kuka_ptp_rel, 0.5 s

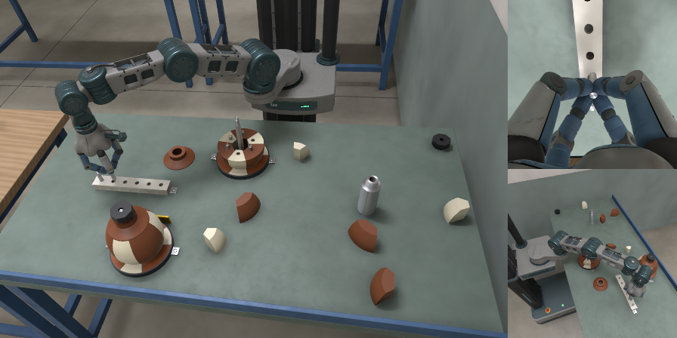R joints 18 33 60 37 0 83 -5, 550 -471 947, 0 0 -100, 68 -73 1, 6, tips 0 -12 157, 14 0 157, 0 14 157, -12 0 157. Torso joints 593. Base. Camera 1253 166 1785, -65 -17 -74, -16 98 -9

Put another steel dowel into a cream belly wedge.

PTP_REL {A1 -21.44, A2 18.54, A3 -15.55, A4 20.15, A5 -0.33, A6 -4.66, A7 2.17}
GRIP(0.0)
